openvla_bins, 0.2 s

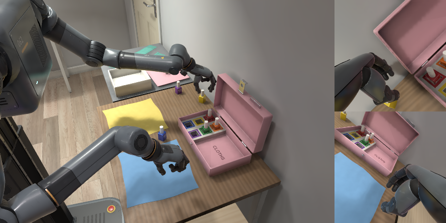R 12 188 826, 6 77 64, 94 -26 23, 37, tips 16 20 124, 26 73 125, 6 73 125, -13 40 66. L 175 -103 1170, 14 77 62, -98 20 -3, 36, tips 17 -20 124, 26 -73 125, 6 -73 125, -13 -40 67. Base. Camera 793, -5 -77 -63

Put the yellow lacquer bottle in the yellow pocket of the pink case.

128 128 128 128 128 128 99 128 128 128 128 128 128 128 128 128 128 128 128 131 113 159 126 106 112 95 128 128 128 128 128 128 128 128 128 128 128 128 128 128 128
